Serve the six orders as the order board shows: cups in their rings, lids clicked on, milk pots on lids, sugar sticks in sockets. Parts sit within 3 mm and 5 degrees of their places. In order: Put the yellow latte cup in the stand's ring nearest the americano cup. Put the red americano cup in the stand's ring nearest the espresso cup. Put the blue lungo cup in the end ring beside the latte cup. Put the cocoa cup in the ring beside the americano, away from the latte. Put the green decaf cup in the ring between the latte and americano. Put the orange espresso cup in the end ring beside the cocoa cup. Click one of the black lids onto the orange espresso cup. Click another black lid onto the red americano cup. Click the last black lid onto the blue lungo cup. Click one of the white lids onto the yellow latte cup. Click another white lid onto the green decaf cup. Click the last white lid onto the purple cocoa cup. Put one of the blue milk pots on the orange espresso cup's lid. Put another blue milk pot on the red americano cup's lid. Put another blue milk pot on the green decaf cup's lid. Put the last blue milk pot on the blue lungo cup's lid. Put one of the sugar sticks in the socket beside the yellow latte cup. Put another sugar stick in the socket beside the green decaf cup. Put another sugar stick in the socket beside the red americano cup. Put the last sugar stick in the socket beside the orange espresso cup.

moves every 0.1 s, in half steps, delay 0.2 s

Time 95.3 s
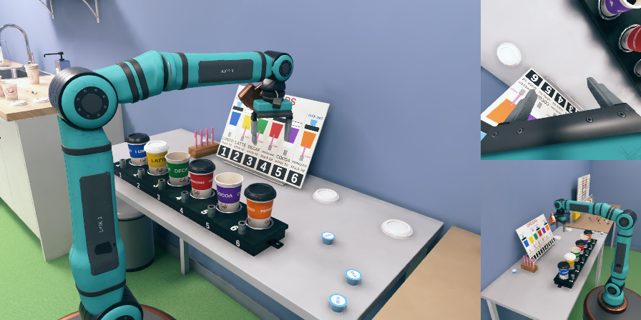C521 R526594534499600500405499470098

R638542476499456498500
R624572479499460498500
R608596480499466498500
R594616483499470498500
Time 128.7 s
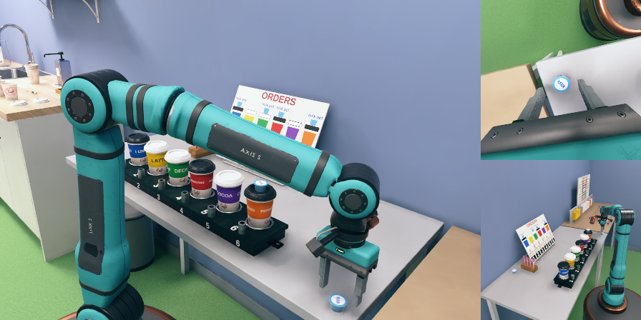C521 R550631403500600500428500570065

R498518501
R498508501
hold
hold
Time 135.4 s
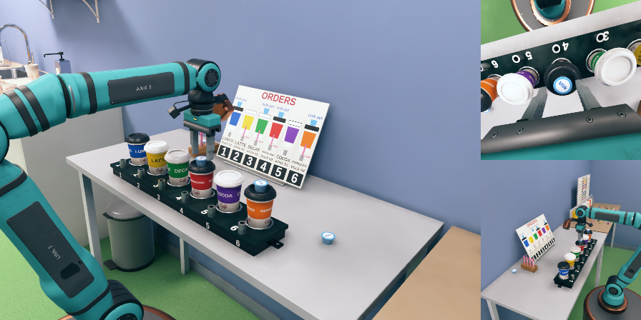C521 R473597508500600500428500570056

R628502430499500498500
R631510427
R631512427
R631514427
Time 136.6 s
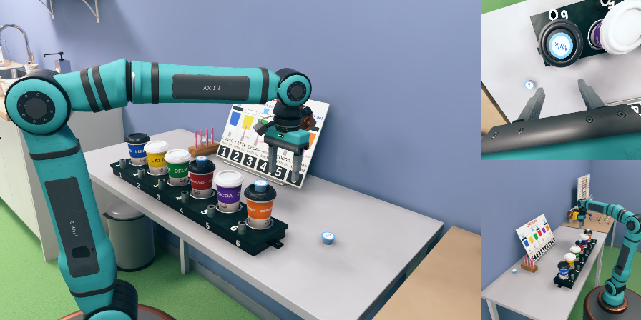C521 R530600478499600501428499570065

R597598446
R591594450
R578586457
R557572469
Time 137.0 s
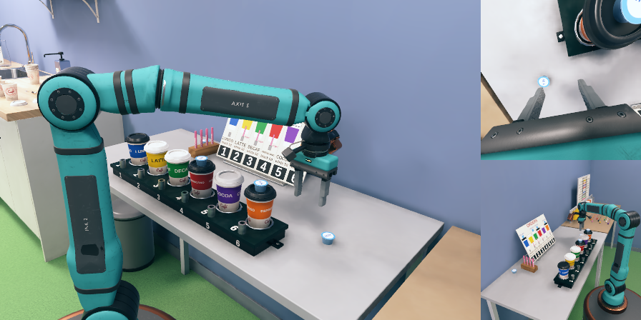C521 R547613469500600501428499570065

R532556482
R512538491
hold
hold
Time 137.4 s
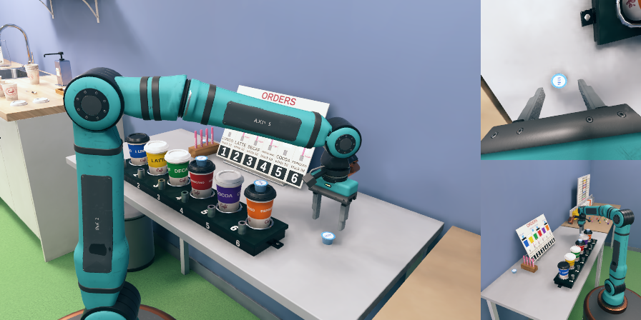C521 R558626463500600501428499570065

hold
hold
hold
R498516501
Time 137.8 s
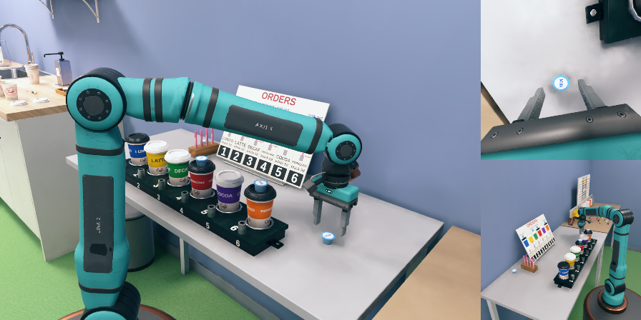C521 R558629463500600500428500570065

R498532501
R498542501
R500540500
R498530501
R498520501
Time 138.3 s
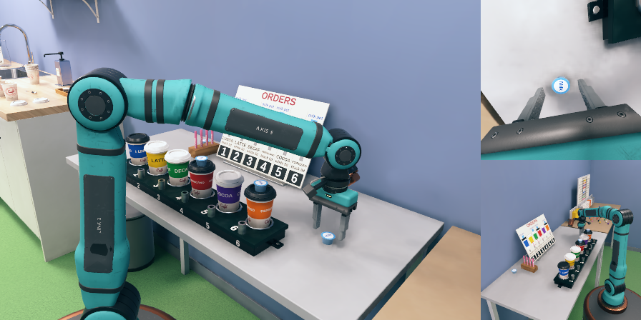C521 R558633463500600500428500570065

hold
hold
hold
R498498501500500500468
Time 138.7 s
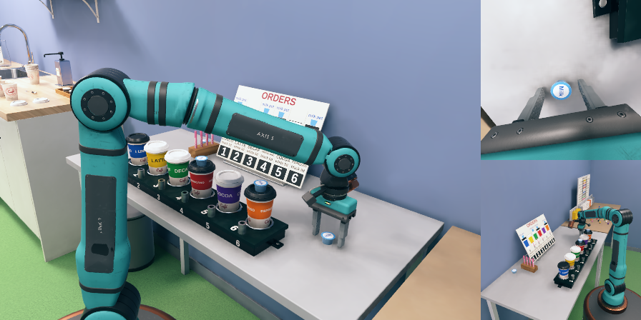C521 R558637463500600500428500570065

hold
hold
hold
R498492501
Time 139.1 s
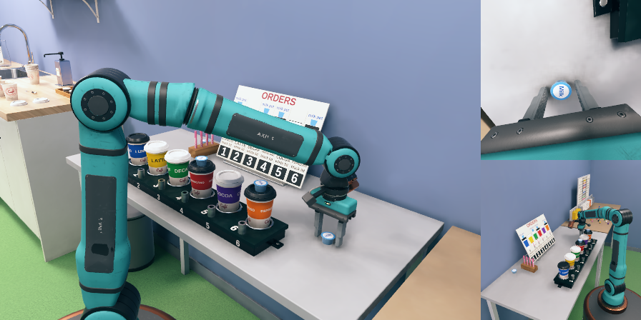C521 R558637463500600500428500570041

R498474501
R494448502500500500496
R479418512
R458394524
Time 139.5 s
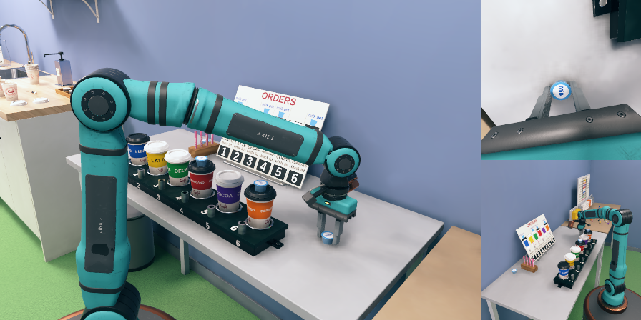C521 R558636463500600500428500570036

R434384541
R415386552
R404390558
R399394562
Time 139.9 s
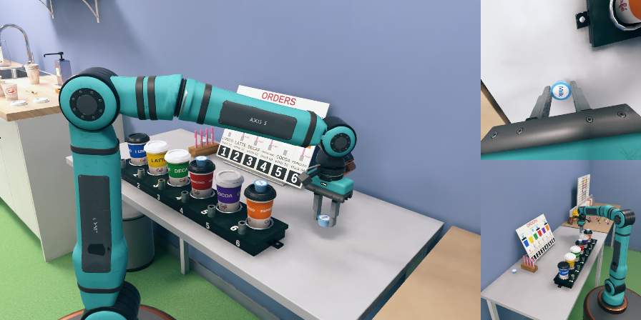C521 R554622466500600500428500570036

R397396563
R393402564
R385422569
R376444574
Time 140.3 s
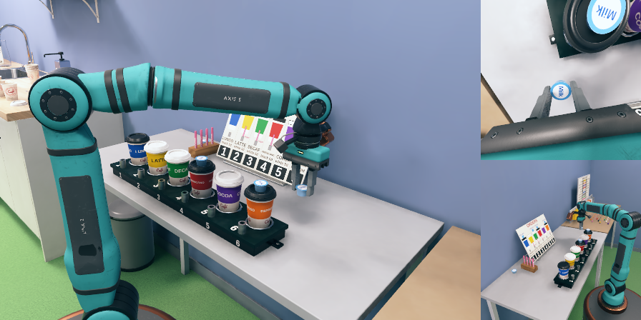C521 R539606475500600500428500570036

R369464579
R367476580
R365482580
R365484580
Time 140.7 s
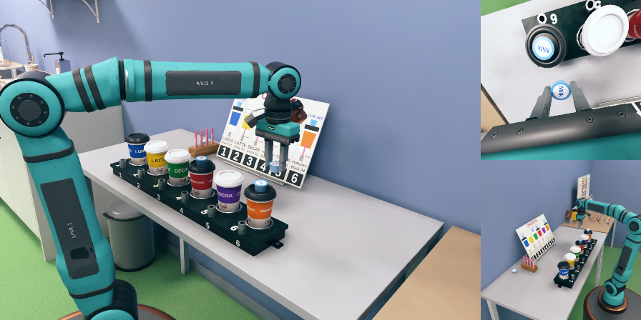C521 R521595486500600500428501570036

R363484581
R363484581
R363486581
R363488581
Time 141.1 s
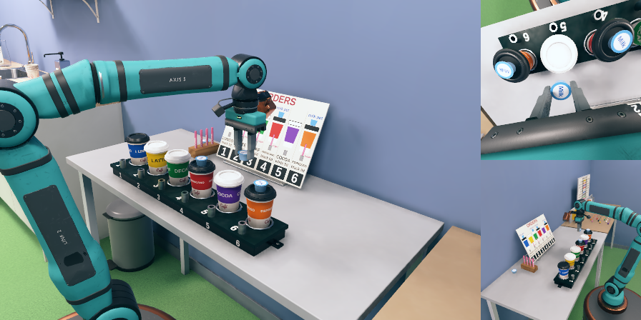C521 R500592499501600499428501570036

R364492583
R364498583
R364508583
R367518580
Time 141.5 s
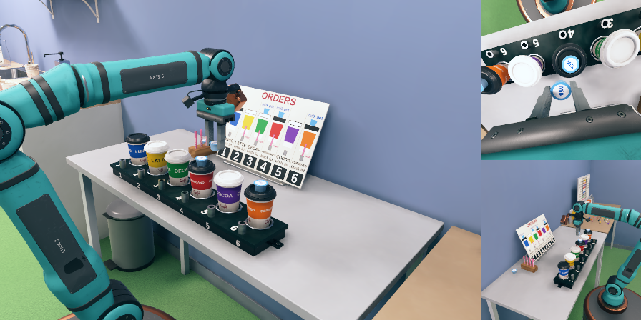C521 R479590512501600499428501570036

R380524573
R399528562
R432532541
R463532522
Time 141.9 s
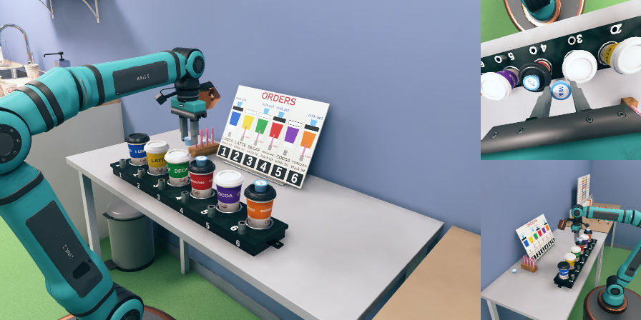C521 R459592524501600499428501570036

R484524508
R494514502
hold
hold
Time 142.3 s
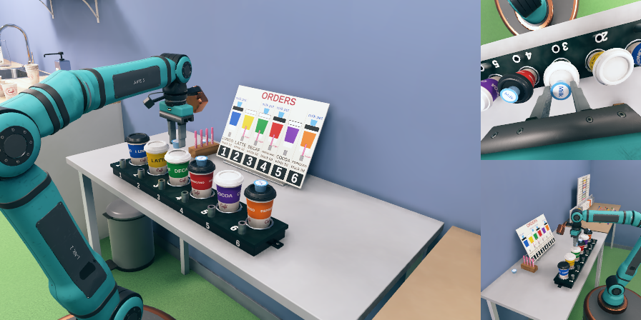C521 R451597529500600500428500570036

hold
hold
R498508501
R498516501
R498520501
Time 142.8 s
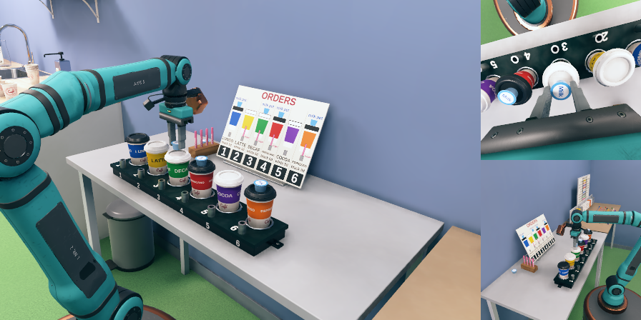C521 R450598530500600500428500570036

R498520501
R499516498
R499512498
hold
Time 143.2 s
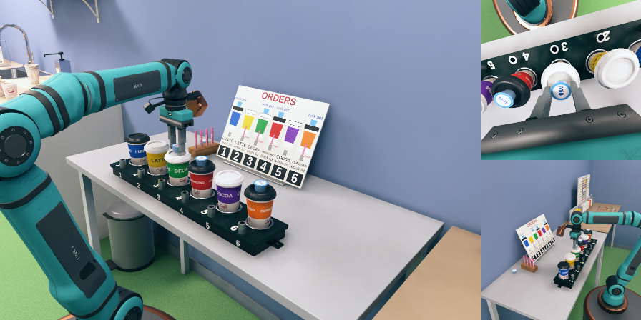C521 R450601530500600500428500570036

R497502499
hold
hold
R498498501500500500520
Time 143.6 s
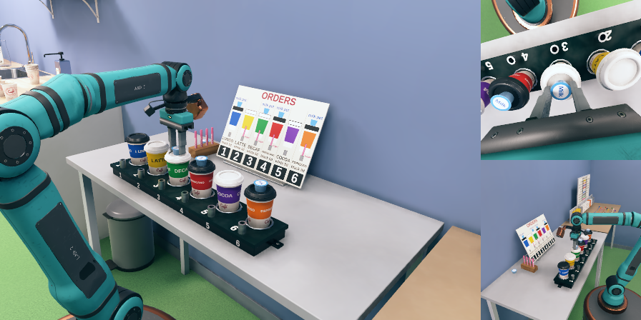C521 R450603530500600500428500570036

hold
hold
hold
R497488499
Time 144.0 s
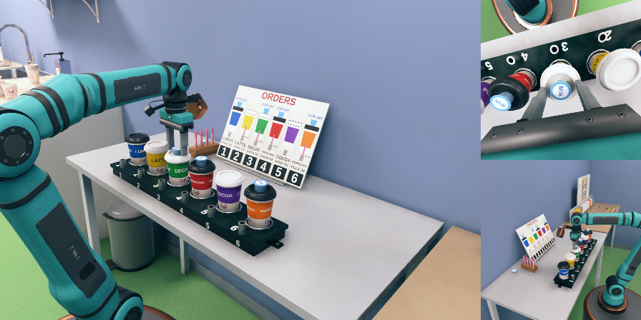C521 R450603530500600500428500570056

R497468499
R499450515500494500500
R504440545500484500500
R506450583500470500509
R510472611500460500500
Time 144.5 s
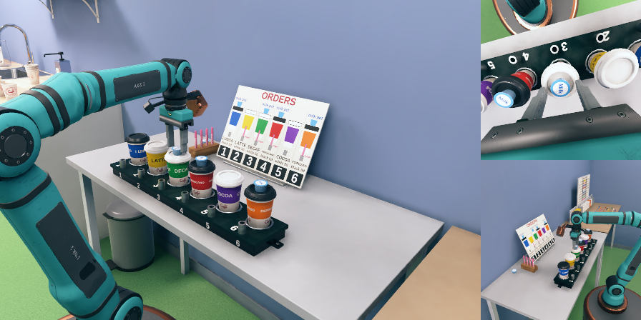C521 R450599530500600500428500569056

R511496630500454500500
R512510638500450500500
R510518641500450500500
R510518641500450500500
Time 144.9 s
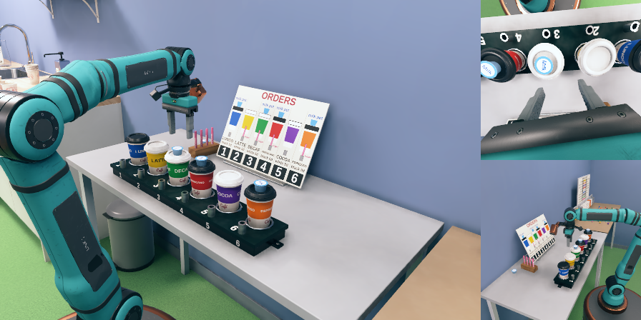C521 R452593545500600500416500555065

R510518641502450499500
R512518640502450499500
R512520638502450499500
R512520638500450500500
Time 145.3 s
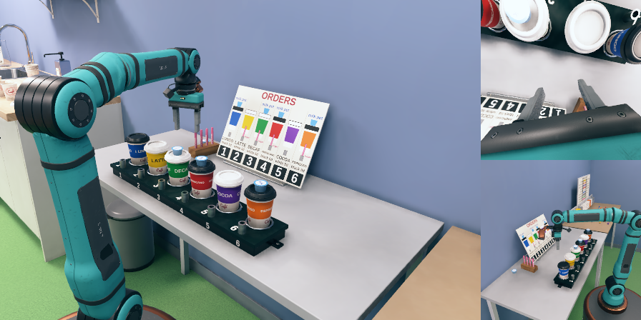C521 R454596567500600499405500530065

R512518640500450500500
R512518640501450502500
R512518640503448501500
R512518638503448501500
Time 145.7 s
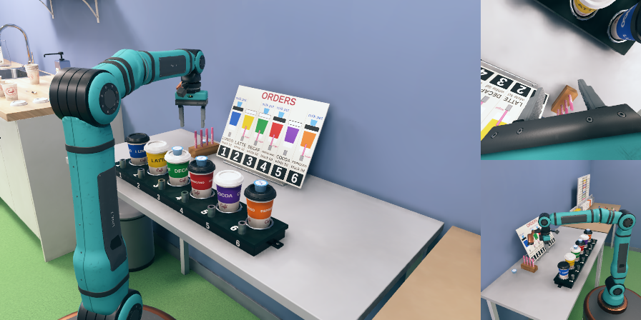C521 R456599589500600499400501503065

R512518638502450499500
R512520638500450500500
R511532636500452500500
R511550630500454500500
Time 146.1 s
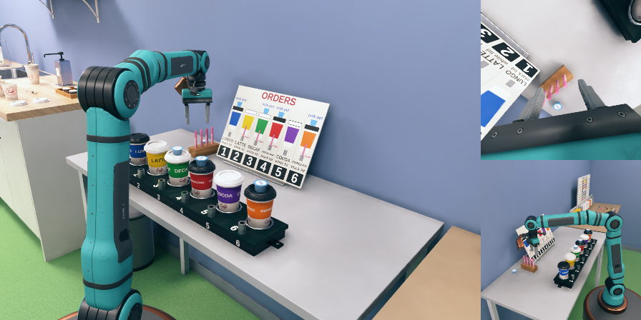C521 R458602611500600500403500475065

R511572619502456499500
R510588609502460499500
R509592597502464499500
R508588582500470500500
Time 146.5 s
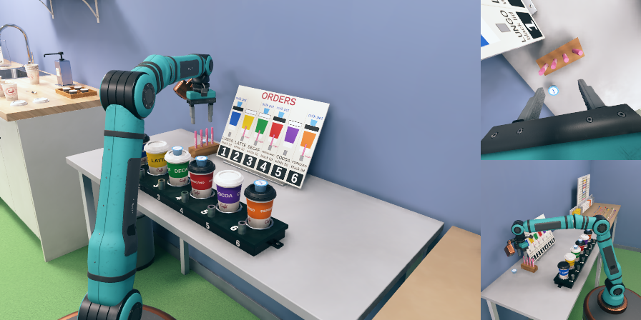C521 R460610633500600499413500451065

R504572558500478500500
R501556533
R500536513
hold
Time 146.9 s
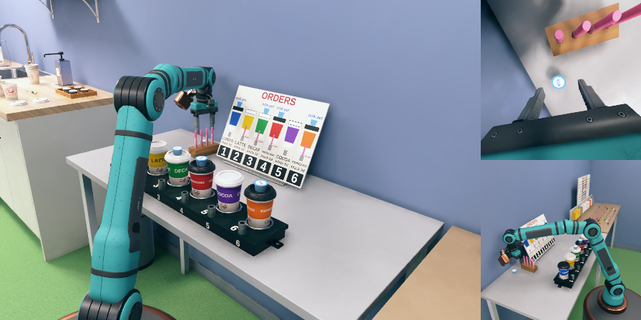C521 R462624647500600499423500436065

R499506498
hold
hold
hold
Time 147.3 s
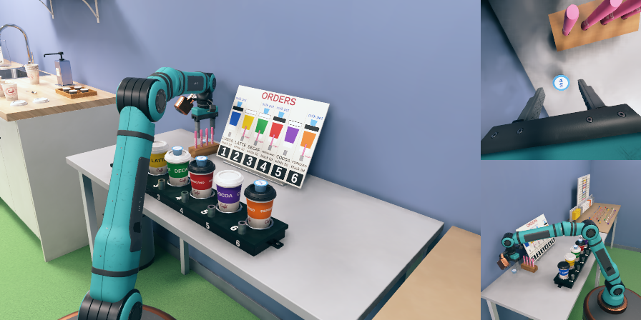C521 R462629649500600499424500435065

hold
hold
R501496496
R501494496
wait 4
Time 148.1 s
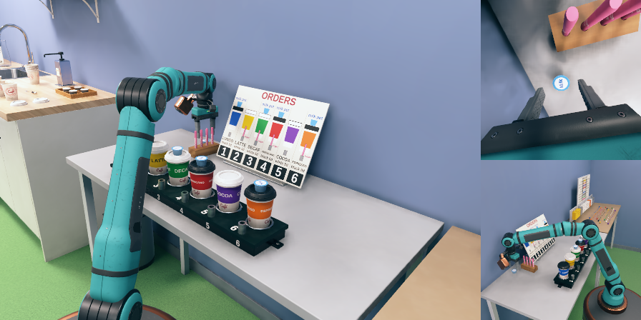C521 R462629648500600499424500435065

R497514497
R497530497
R497542499
R499540498
R499530498
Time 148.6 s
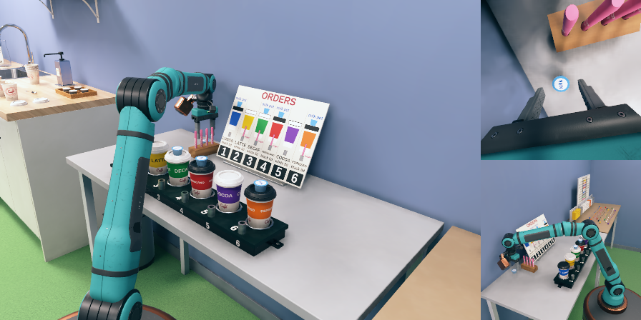C521 R462630648500600499424500435065

R499518496
R499508498
hold
hold
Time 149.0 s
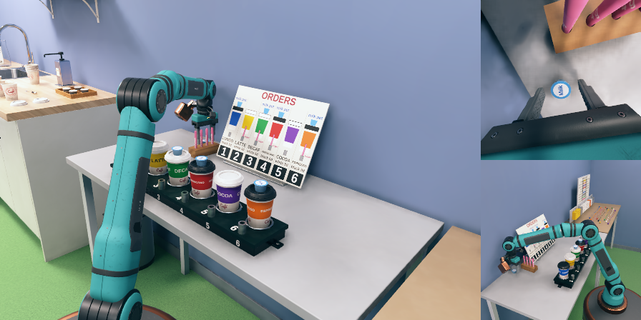C521 R462636648500600499424500435065

R499498498502500499468
hold
hold
hold
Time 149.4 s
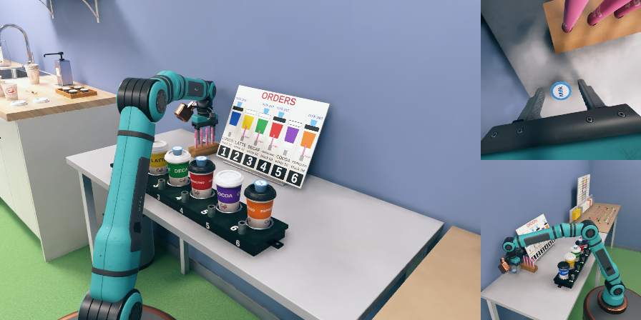C521 R462637648500600500424500435059

R499492496
R499474496
R499450496500500500496
R494416489500504500500
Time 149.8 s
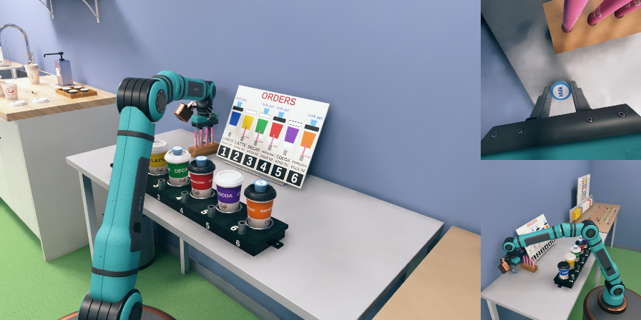C521 R462637648501600500424501435036

R485392476500508500500
R467388450500520500500
R449396425500530500500
R436408404500538500500
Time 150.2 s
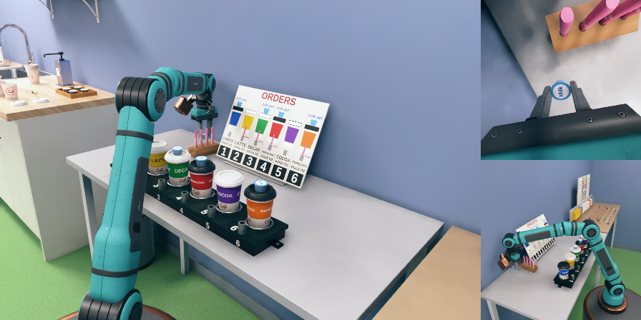C521 R461627647501600500423500436036

R430414395500542500500
R426422390501544502500
R426428389501546502500
R422438384501548502500
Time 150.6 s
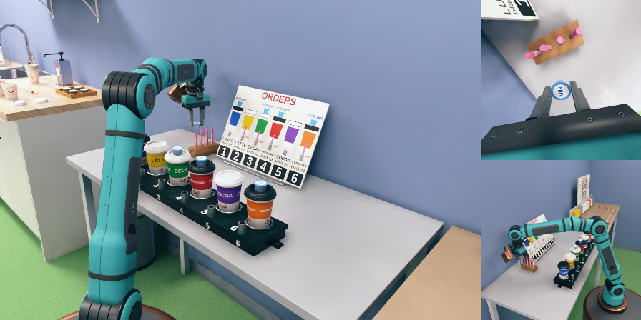C521 R453612635501600500413501451036

R421446380500550500500
R420454378498550501500
R417456377498550501500
R419458376498550501500
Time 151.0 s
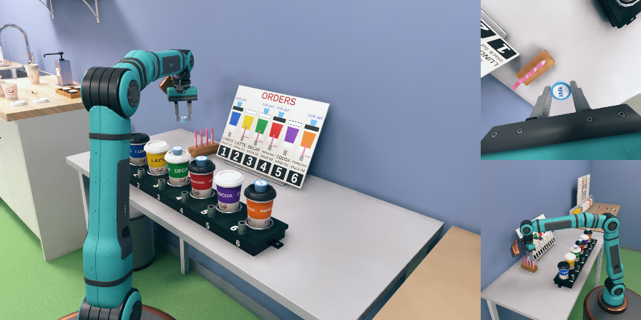C521 R441602617500600501403500475036

R417458377500550500500
R419460376500550500500
R417462377500550500500
R419472376501552502500
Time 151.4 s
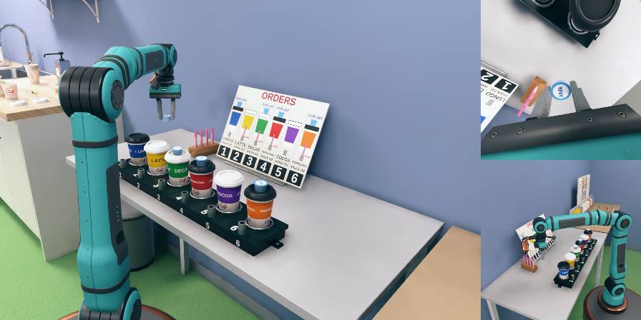C521 R428596599500600500400500502036

R421484380501550502500
R434508398501542502500
R448528421498532501500
R468538452
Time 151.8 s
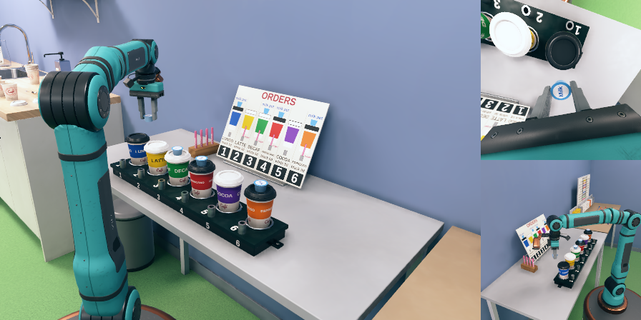C521 R415591580500600500404500529036

R482538474498510501500
R494524489
hold
hold
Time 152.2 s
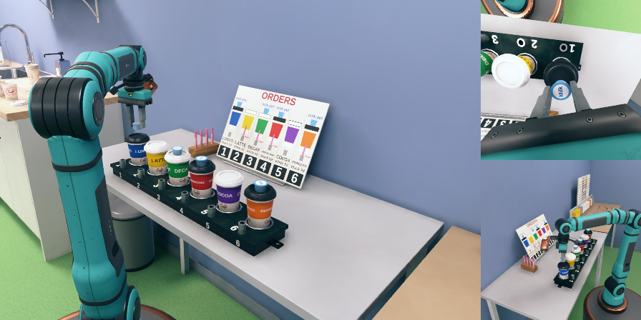C521 R409596570500600500409500542036

R499500496
hold
hold
hold
hold
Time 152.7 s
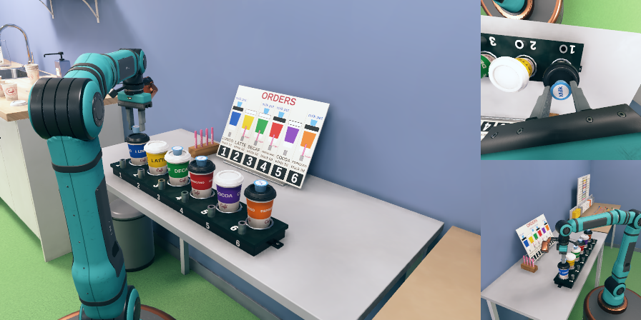C521 R409598570500600500410500543036

R499506498
R497514499
R497520499
R497520499
R499516498
R499510496
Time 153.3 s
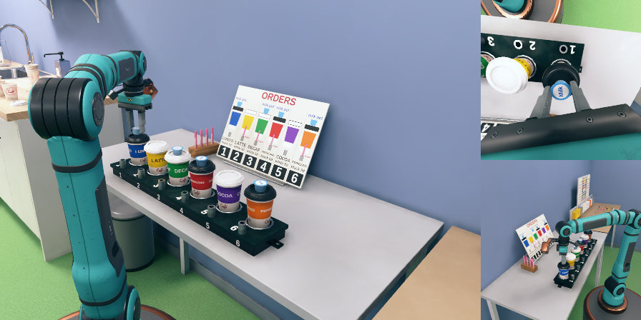C521 R409600570500600499410500543036

R499506496
hold
hold
R499498498
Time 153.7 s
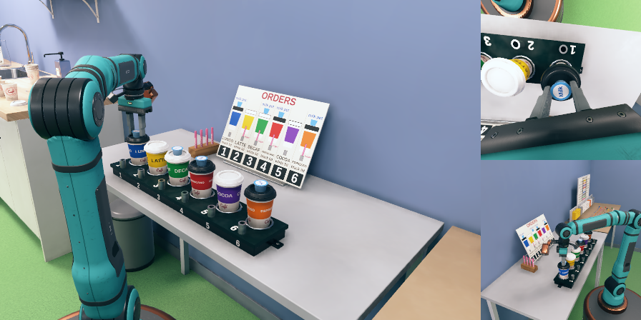C521 R409602570500600500410500543036

hold
hold
R499498498502500499520
hold
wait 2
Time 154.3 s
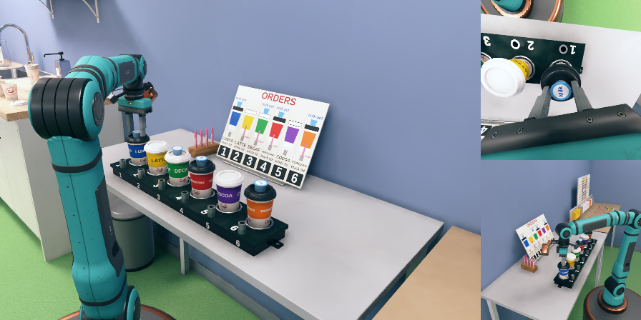C521 R409603570500600500410500543051

R499486498
R499466498
R515450512500502500500
R541448536500508500500
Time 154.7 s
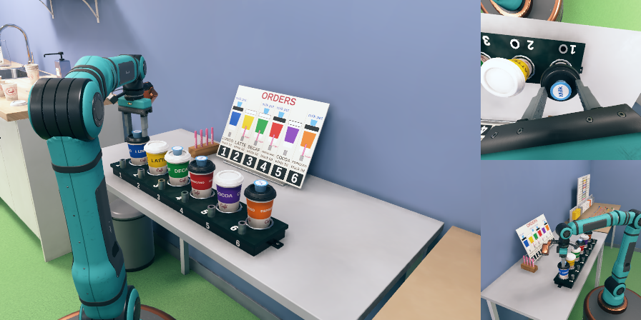C521 R409602570500600500410500543056

R570462564500514500479
R592486584500518500500
R602506593500520500500
R607518595500522500500
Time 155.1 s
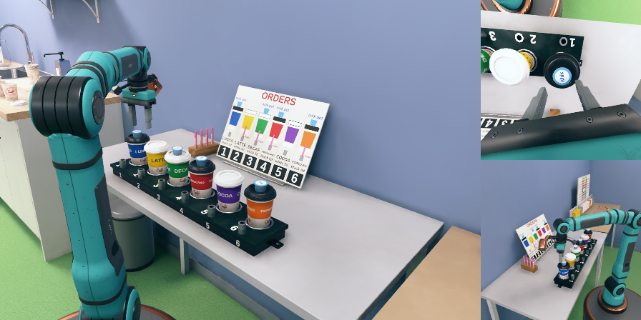C521 R414595574500600500411500546045

R607522597499522498500
R608522599499522498500
R608522599501522497500
R608522599501522497500
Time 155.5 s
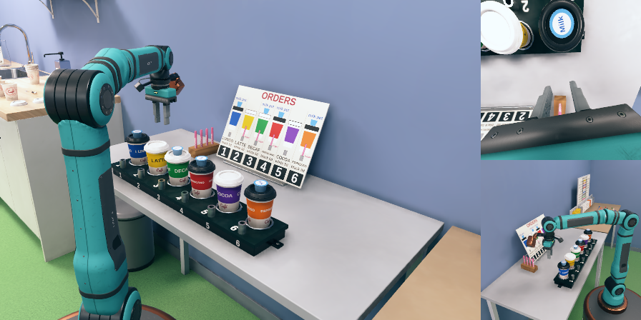C521 R430597589499600500417499556035

R602524593502520499500
R589524581502518499500
R566526559502514499500
R539528533
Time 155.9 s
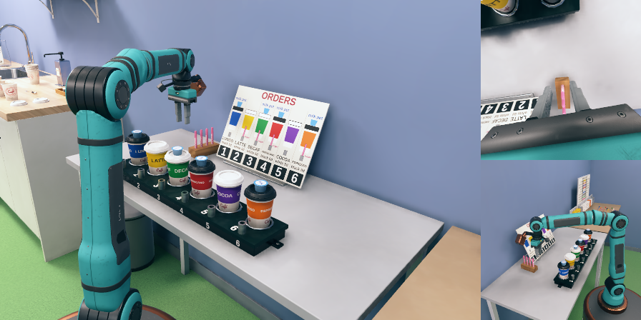C521 R447601605500600500424500565035

R517524513
R505516502
hold
hold
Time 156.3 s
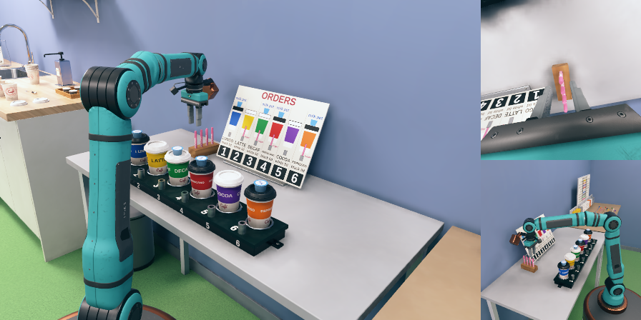C521 R455605613500600500428500570035

hold
hold
R499520498
R499544498
R499564498
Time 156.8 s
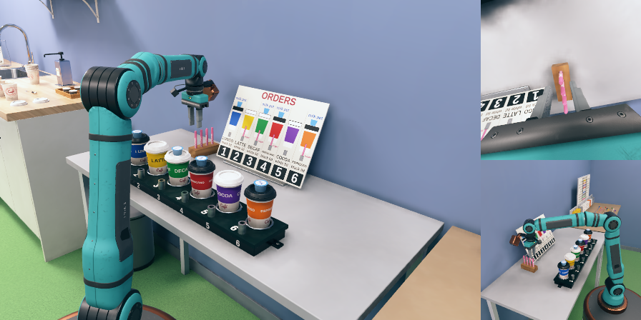C521 R455607613500600500428500570035

R499566498
R499550498
R499532496
R499512498500500500500
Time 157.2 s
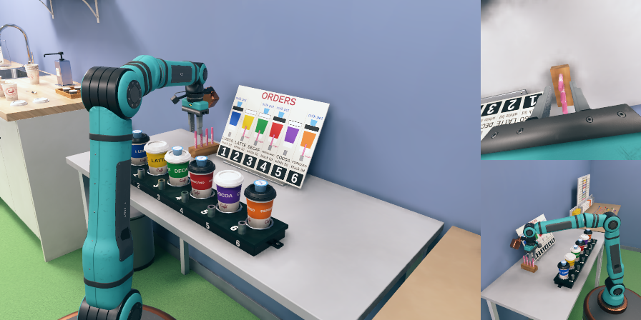C521 R455615613500600500428500570035

hold
hold
R499498498500500500473
hold
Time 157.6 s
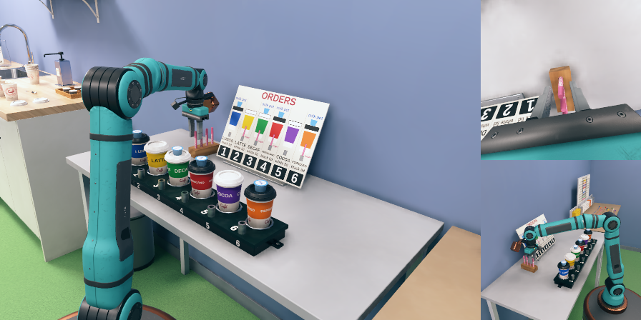C521 R455619613500600500428500570035

hold
hold
R497486497
R497464497
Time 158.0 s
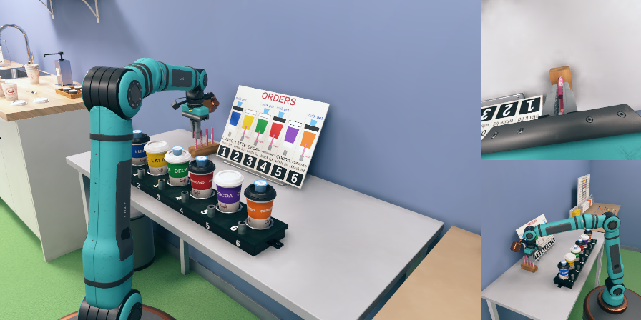C521 R455619613500600500428500570009

R499430496500500500497
R499392498500500500505
R499366496
R499350496
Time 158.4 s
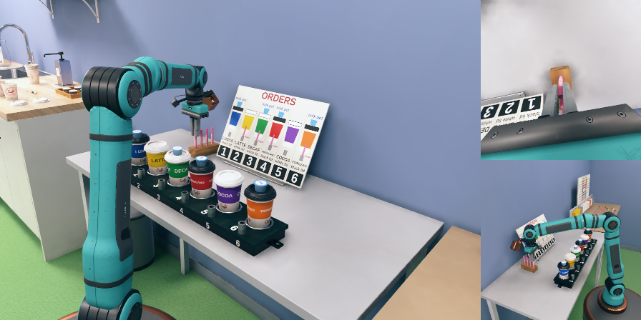C521 R455615613500600500428500570009

R487362475
R470388441
R453418404
R441444379
